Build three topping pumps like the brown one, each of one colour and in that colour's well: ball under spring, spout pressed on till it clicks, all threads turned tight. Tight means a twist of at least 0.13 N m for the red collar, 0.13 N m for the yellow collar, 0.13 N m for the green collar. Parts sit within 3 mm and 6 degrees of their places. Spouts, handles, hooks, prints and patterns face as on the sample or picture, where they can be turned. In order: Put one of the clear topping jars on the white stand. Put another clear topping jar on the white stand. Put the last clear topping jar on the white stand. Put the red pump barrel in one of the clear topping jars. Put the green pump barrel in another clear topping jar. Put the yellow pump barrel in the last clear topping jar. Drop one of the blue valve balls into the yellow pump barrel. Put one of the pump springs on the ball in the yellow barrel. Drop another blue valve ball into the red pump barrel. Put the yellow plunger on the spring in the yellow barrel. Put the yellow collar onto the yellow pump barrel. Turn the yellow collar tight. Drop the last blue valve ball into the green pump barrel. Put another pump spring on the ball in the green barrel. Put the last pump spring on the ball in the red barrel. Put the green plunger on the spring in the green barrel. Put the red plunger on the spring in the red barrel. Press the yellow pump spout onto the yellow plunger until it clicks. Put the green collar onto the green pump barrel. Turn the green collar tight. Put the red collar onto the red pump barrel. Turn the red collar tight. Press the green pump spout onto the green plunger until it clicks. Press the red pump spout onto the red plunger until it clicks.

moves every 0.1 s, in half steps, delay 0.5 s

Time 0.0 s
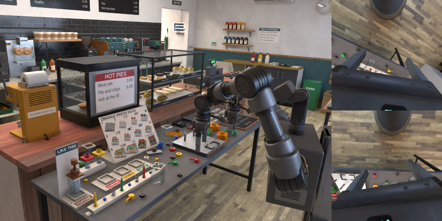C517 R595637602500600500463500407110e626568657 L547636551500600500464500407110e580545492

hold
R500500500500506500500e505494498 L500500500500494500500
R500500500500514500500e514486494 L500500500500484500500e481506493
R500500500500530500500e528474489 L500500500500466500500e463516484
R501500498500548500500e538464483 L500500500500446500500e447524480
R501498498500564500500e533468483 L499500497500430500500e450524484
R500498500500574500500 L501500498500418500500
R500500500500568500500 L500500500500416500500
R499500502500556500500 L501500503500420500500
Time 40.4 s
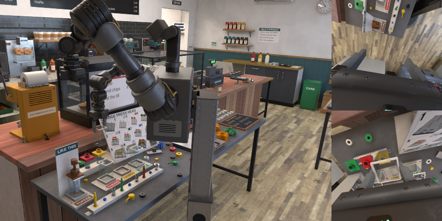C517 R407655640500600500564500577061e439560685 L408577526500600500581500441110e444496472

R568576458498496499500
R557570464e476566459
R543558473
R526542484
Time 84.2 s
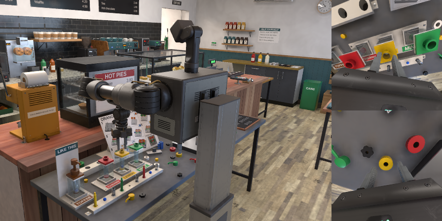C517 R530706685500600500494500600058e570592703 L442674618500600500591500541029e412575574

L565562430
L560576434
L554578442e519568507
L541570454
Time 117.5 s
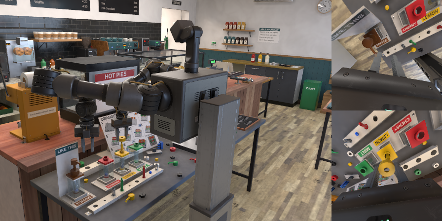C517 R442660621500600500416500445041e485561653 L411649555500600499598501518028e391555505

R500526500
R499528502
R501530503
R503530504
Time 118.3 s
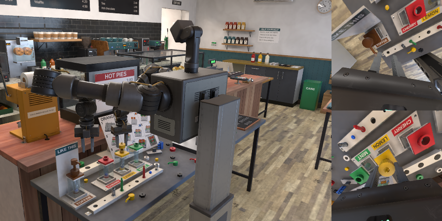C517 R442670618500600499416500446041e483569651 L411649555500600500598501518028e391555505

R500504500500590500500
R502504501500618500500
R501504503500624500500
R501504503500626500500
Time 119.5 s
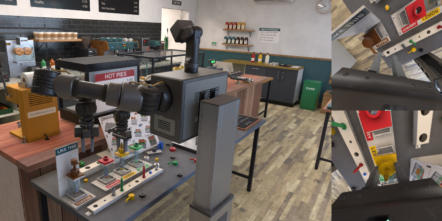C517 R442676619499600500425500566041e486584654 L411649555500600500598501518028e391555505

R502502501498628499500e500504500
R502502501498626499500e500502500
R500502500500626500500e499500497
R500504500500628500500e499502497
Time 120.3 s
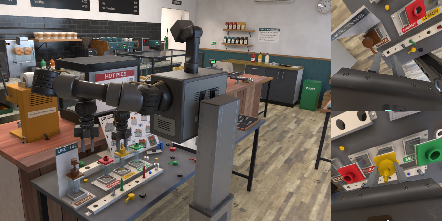C517 R442676619500600500573500568041e486585653 L411649555499600500598501518028e391555505

R499502502500626500500e502502501
R499502502500628500500e502500501
R499502502499626502500e501502503
R501502503499626502500e502498505
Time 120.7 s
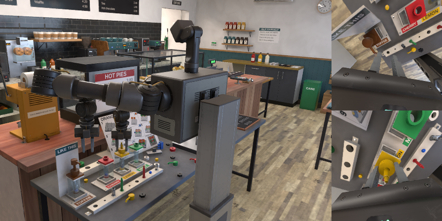C517 R442677619500600501598500480041e486584653 L411649555500600500598501518028e391555505

R499502502500626500500
R499502502500626500500
R499502502500618500510
R501502503500580500508
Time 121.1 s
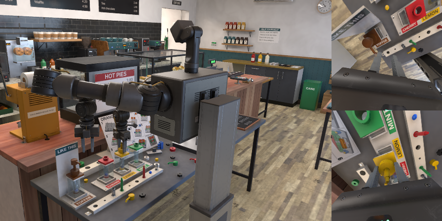C517 R442677619501600500560500420041e486585653 L411649555499600500598501518028e391555505

hold
R502502501502508501500
hold
hold
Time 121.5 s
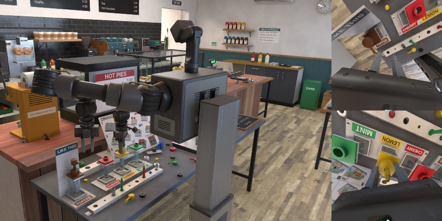C517 R442677619501600500481500402041e486587653 L411649555499600500598501518028e391555505

hold
R499502502
hold
hold
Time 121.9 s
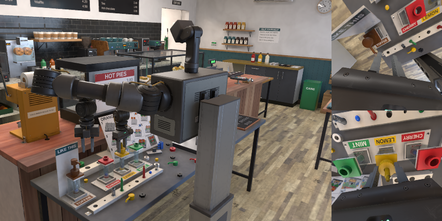C517 R442677619500600500448500415041e487590654 L411649555499600500598501518028e391555505

hold
R500498500500454500500e497482501
R500500500500408500500
R500500500500380500500
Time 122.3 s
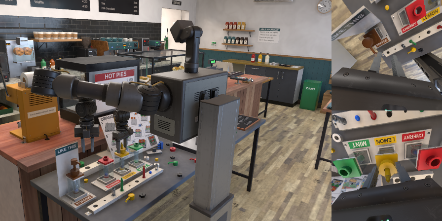C517 R442677619500600500448500415049e487590654 L411649555500600499598501518028e391555505

R501500498500376500500
R501498498500376500500e490464493
R502498501500376500500
R502500501500376500500
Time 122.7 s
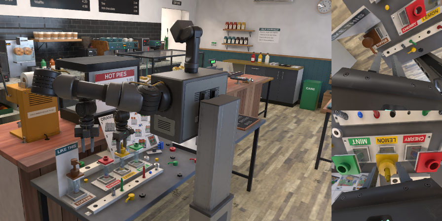C517 R442677619500600500463500407049e487589653 L411649555500600499598501518028e391555505

R502500501500376500500
R500500500500376500500e488464485
R501500498500376500500
R501500498500376500500e492478489
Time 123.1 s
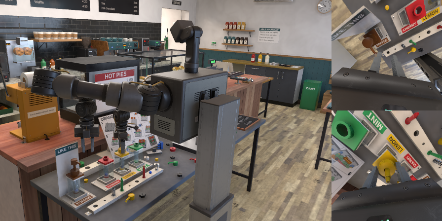C517 R442677619500600500543500410049e485583653 L411649555500600499598501518028e391555505

R500498500500376500500
R502500501500376500500e498496499
R501498503500376500500e499500502
R502500501500376500500e500508504
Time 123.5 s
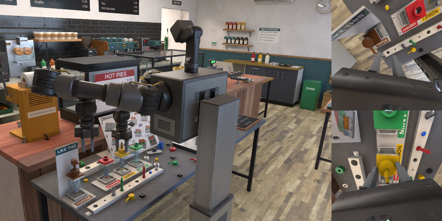C517 R442677619500600500596500470049e484577651 L411649555500600499598501518028e391555505

R500498500500376500500
R501500498500376500500e500502500
R500500500500376500500e502502501
R500502500500376500500e504504502
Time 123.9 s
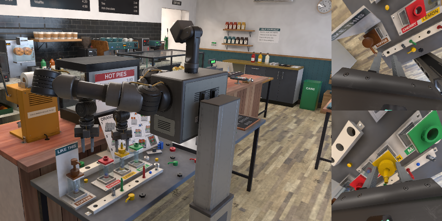C517 R442677619500600500581500559049e483573649 L411649555499600500598501518028e391555505

R499500502499374502500e499496502
R500500500500376500500e500500500
R502498501500374500500e501500503
R503498499500374500500e501502503
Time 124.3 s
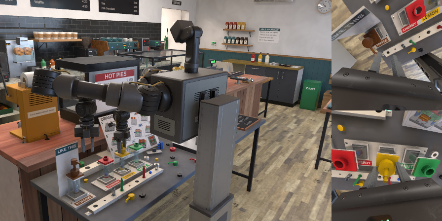C517 R442677619500600500522500598049e483572649 L411649555500600500598501518028e391555505

R500498500500376500500e502500501
R500502500500378500500e499500497
R500502500500376500500e497498496
R500500500500376500500
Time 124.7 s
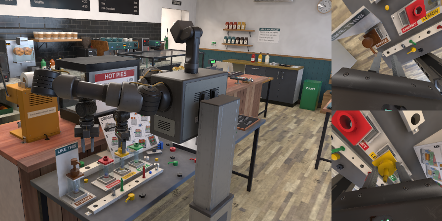C517 R442677619500600500443500582049e483573649 L411649555499600500598501518028e391555505

R500500500500384500500
R500498500500420500500
hold
hold
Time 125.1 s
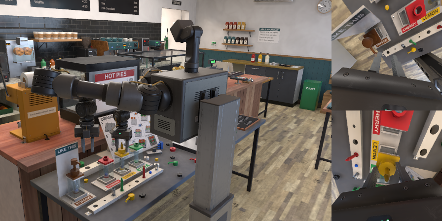C517 R442677619500600500401500514049e483573649 L411649555500600499598501518028e391555505

R502500501500500500488
hold
R500500500
hold
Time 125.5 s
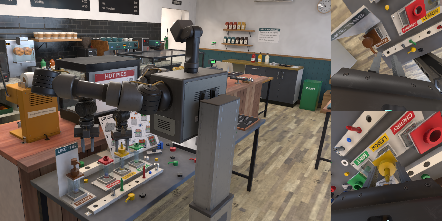C517 R442677619500600500413500451049e482569647 L411649555500600499598501518028e391555505

hold
hold
R502500501500508500500
R500500500500546500500
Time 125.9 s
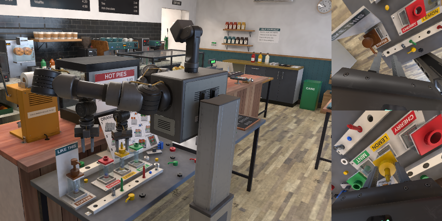C517 R442677619500600500413500450042e482569647 L411649555500600499598501518028e391555505

R500500500500590500500
R500500500500618500500
R501500503499624502500
R501500503499624502500
R501500503500624500500
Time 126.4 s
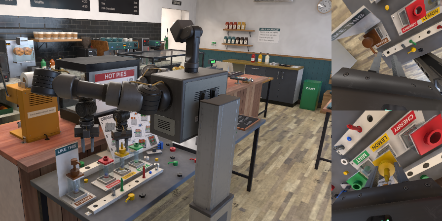C517 R442677619500600500413500451042e482569647 L411649555500600500598501518028e391555505

R500500500500626500500
R500500500500626500500
R500500500500626500500
R500500500501626498500e503524499
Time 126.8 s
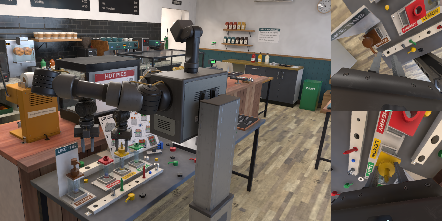C517 R442677619500600500401500517042e483575650 L411649555500600500598501518028e391555505

R500500500501626498500e503512499
R500500500500626500500e500500500
R500500500500624500500e500500500
R500500500500624500500e500498500
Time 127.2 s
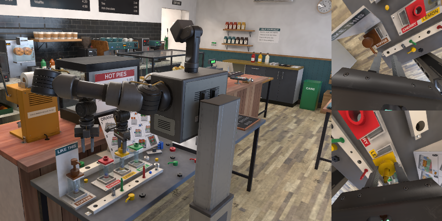C517 R442677619500600499455500589042e486583653 L411649555500600500598501518028e391555505

R500500500501626498500e496498494
R500500500501624498500e501498498
R500500500500626500500e500498500
R502500501500624500500e498504499
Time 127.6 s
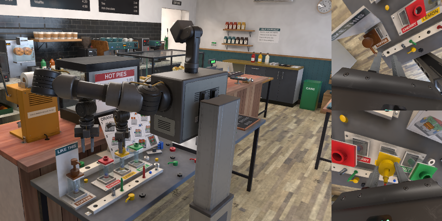C517 R442677619500600500526500596042e486585653 L411649555499600500598501518028e391555505

R501498503500624500500e498500499
R502500501501626498500e501500498
R500500500500626500500e500502500
R500500500500626500500e500498500
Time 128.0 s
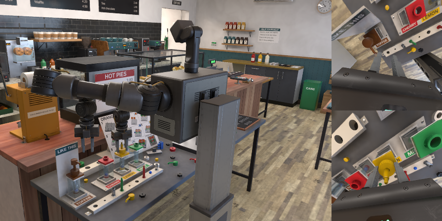C517 R442677619500600500589500545042e486585653 L411649555499600500598501518028e391555505

R500500500500626500500e500500500
R502500501500626500500e498498499
R502500501500626500500e500500500
R501498503500626500500e500504500
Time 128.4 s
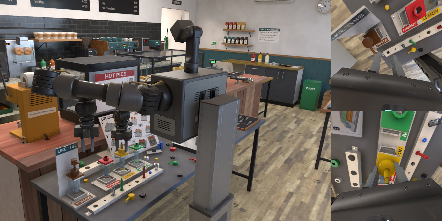C517 R442677619500600500594500465042e486585653 L411649555500600499598501518028e391555505

R499500502498626499500
R500500500498618499510
R500500500500580500508e505514503
R500500500500538500500
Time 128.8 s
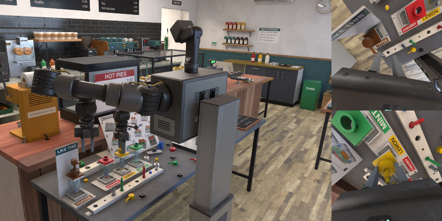C517 R442677619500600500537500407042e486585653 L411649555500600499598501518028e391555505

hold
hold
hold
hold
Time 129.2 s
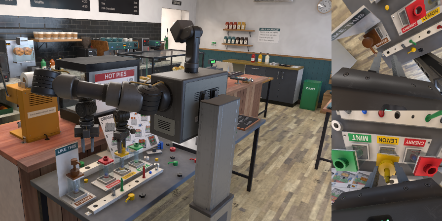C517 R442677619500600499458500409042e487588654 L411649555500600499598501518028e391555505

hold
hold
R502498501500454500500
R502498501500408500500
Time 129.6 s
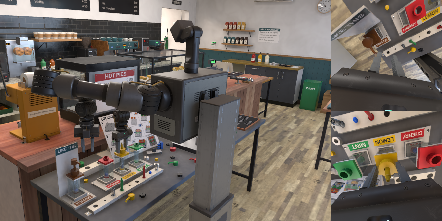C517 R442677619500600499443500418050e487588654 L411649555500600500598501518028e391555505

R501498498500378500500
R501500498502374501500e492466494
R500500500502374501500
R500500500500374500500
R500500500500376500500e490464488
R502500501500374500500
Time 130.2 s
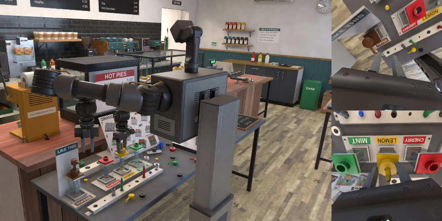C517 R442677619500600499467500406050e486587654 L411649555500600499598501518028e391555505

R502498501500374500500
R502500501500374500500
R500500500500376500500e499484493
R500500500500376500500e499496497
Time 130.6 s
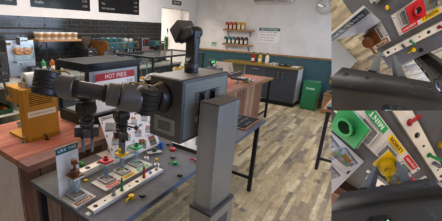C517 R442677619500600500548500412050e485581652 L411649555500600499598501518028e391555505

R501500498500376500500e498502499
R500498500500376500500e498500499
R500500500500374500500e498502499
R502500501500374500500e504504504
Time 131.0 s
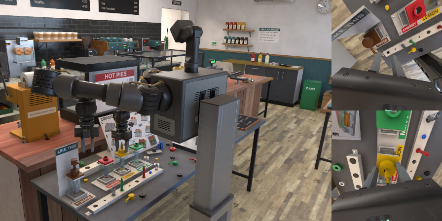C517 R442677619500600500597500477050e483574650 L411649555500600499598501518028e391555505

R502500501500374500500
R502500501500376500500e498496499
R500498500499376502500e498500504
R500500500499374502500e501506507
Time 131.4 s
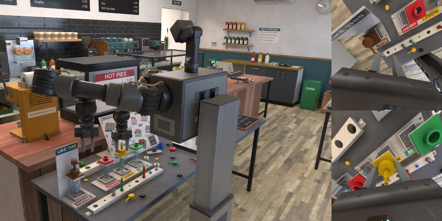C517 R442677619500600500583500556050e483573649 L411649555500600499598501518028e391555505

R500500500500374500500e498500499
R500500500500374500500e500502500
R500498500500374500500e498498499
R500498500500376500500e499502502
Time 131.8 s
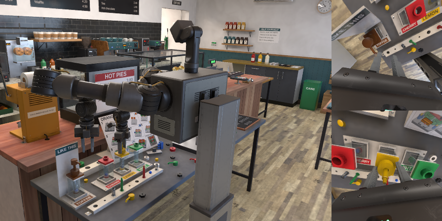C517 R442677619500600501514499599050e483573649 L411649555500600499598501518028e391555505

R500500500500374500500e498502499
R500500500500374500500e501498498
R500498500500376500500e498490495
R502502501500382500500
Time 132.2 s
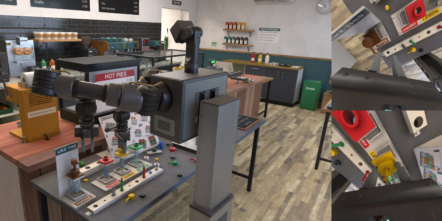C517 R442677619500600500429500570050e483573650 L411649555499600500598501518028e391555505

R502500501500422500500
R500500500500464500500
R501500498
R500500500500500500488
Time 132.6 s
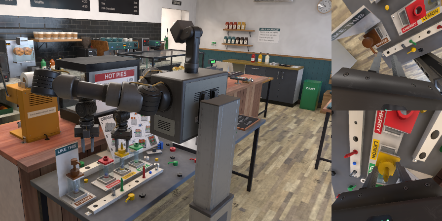C517 R442677619500600500400500505050e483573649 L411649555499600500598501518028e391555505

hold
hold
hold
R500500500500508500500
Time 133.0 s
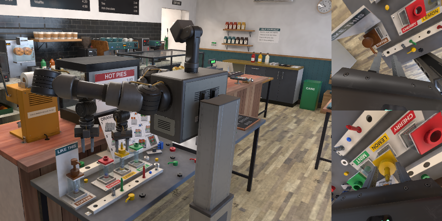C517 R442677619500600500413500451050e482571648 L411649555500600499598501518028e391555505

R500500500500546500500
R502500501500590500500
R502500501500618500500
R502500501500624500500
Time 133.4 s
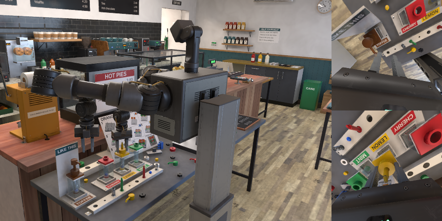C517 R442677619500600500413500451042e482571648 L411649555500600499598501518028e391555505

R500500500500626500500
R500500500500624500500
R500500500500626500500
R500500500500626500500
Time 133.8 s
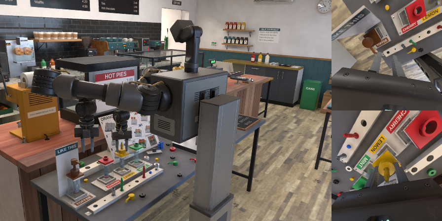C517 R442677619500600500403500477041e483573649 L411649555500600500598501518028e391555505

R500500500500624500500
R500500500502624501500e504514502
R500500500502626501500e502500501
R499500502502624501500e500498500
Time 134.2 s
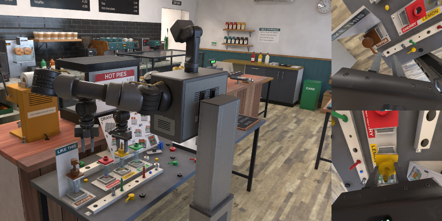C517 R442677619500600500417500556041e485580652 L411649555500600500598501518028e391555505

R499500502500626500500e500496500
R500500500500626500500e502498501
R499500502500626500500e500498500
R500500500500624500500e500498500
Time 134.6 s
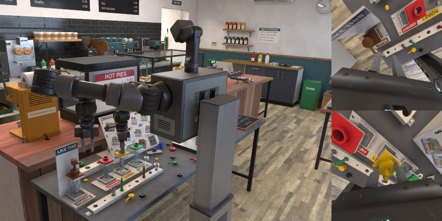C517 R442678619500600500486500599041e486586653 L411649555500600499598501518028e391555505

R499500502500624500500e500502500
R500500500500626500500e500500500
R502500501500624500500e500504500
R502500501501624498500e499500497
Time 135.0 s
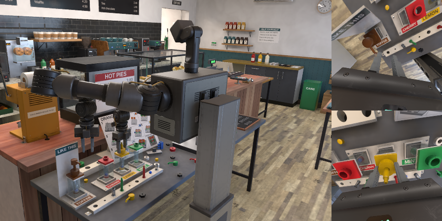C517 R442677619500600500564500577041e486585653 L411649555500600500598501518028e391555505

R502500501501626498500e499498497
R500500500500626500500e500500500
R500500500500626500500e500498500
R500500500500626500500e502500501
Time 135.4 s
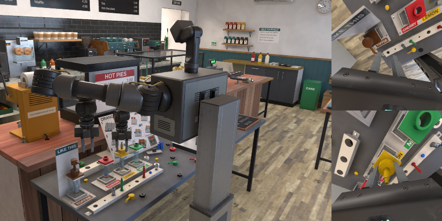C517 R442678619500600500600500505041e486585653 L411649555500600500598501518028e391555505

R502500501500626500500e500500500
R502500501500626500500
R502500501498626499500
R502500501498618499510e505524503
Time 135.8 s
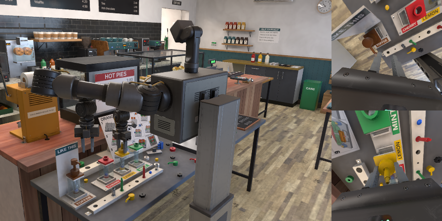C517 R442678619500600500571500430041e486585653 L411649555500600499598501518028e391555505

R502500501500582500508
hold
R501500498500508500500
hold
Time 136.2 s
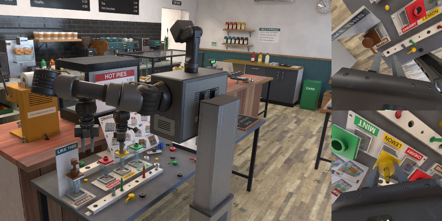C517 R442678619500600500496500400041e486586653 L411649555500600500598501518028e391555505

R500500500
hold
hold
hold
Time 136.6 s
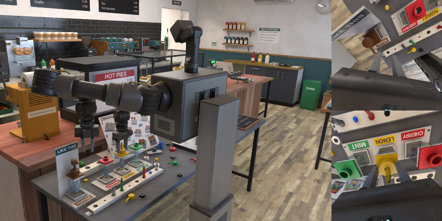C517 R442678619500600500443500418049e487589654 L411649555500600499598501518028e391555505

hold
R500498500500454500500
R500500500500410500500
R500500500500380500500
R501500498500376500500
R501498498500376500500e492464494
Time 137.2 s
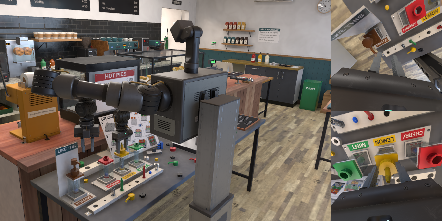C517 R442678619500600500443500418049e487589654 L411649555500600499598501518028e391555505

R501498498502376501500
R500498500502378501500
R500500500500378500500e492466489
R500500500500376500500
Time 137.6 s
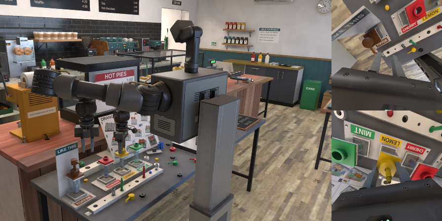C517 R442678619500600500496500400049e486587653 L411649555500600499598501518028e391555505

R502500501500376500500
R502500501500376500500
R502500501500378500500e496490496
R500500500500378500500e499496497
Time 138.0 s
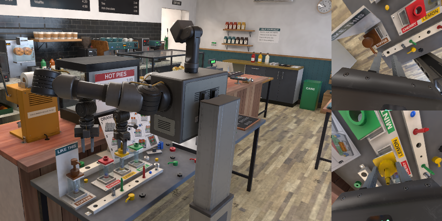C517 R442678619500600500571500429049e484580652 L411649555500600499598501518028e391555505

R500500500500378500500e499506502
R500500500500376500500e502502501
R500500500500376500500e500500500
R500498500500376500500e498498499
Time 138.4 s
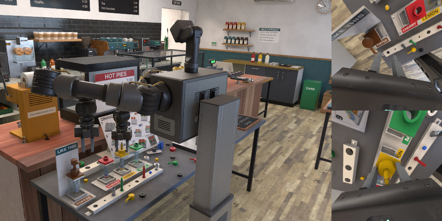C517 R442678619500600500600500504049e483574649 L411649555500600499598501518028e391555505

R500500500500376500500e502502501
R502498501499376502500e502498505
R502500501499378502500e498498504
R502500501500376500500e500498500
